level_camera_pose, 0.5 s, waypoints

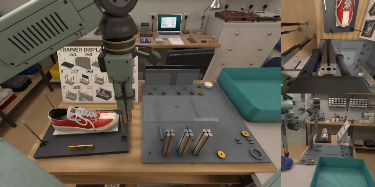R -41 259 268, 1 100 0, -1 0 100, 23. Base. Head -29 41. Camera 536, 0 66 75, 100 0 0
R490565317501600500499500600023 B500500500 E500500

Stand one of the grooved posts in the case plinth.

R445561335500600500497500600012
